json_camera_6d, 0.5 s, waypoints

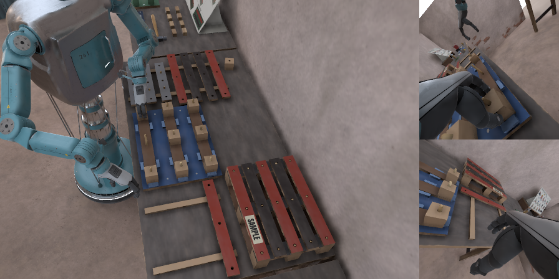R -311 181 1244, -5 62 78, 93 30 -19, 82, tips 15 -2 125, 21 95 126, 4 95 126. L -322 -134 1595, -4 63 77, -23 -76 61, 46, tips 15 -14 124, 21 -75 126, 4 -75 125. Base. Camera 1245, 5 -62 -78
{"right": {"position": [-0.311, 0.181, 1.244], "rotation": [0.354, -0.720, 0.597, 0.934, 0.305, -0.187], "gripper": 0.082, "thumb": [0.015, -0.002, 0.125], "index": [0.021, 0.095, 0.126], "middle": [0.004, 0.095, 0.126]}, "left": {"position": [-0.322, -0.134, 1.595], "rotation": [-0.972, 0.156, -0.178, -0.233, -0.760, 0.607], "gripper": 0.046, "thumb": [0.015, -0.014, 0.124], "index": [0.021, -0.075, 0.126], "middle": [0.004, -0.075, 0.125]}, "base": [0.000, 0.000, 0.000]}

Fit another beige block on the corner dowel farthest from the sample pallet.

{"right": {"position": [-0.311, 0.181, 1.244], "rotation": [0.354, -0.720, 0.597, 0.934, 0.305, -0.187], "gripper": 0.082, "thumb": [0.015, -0.002, 0.125], "index": [0.021, 0.095, 0.126], "middle": [0.004, 0.095, 0.126]}, "left": {"position": [-0.321, -0.145, 1.582], "rotation": [-0.971, 0.156, -0.179, -0.234, -0.761, 0.606], "gripper": 0.056, "thumb": [0.015, -0.008, 0.124], "index": [0.021, -0.083, 0.126], "middle": [0.004, -0.083, 0.126]}, "base": [0.000, 0.000, 0.000]}
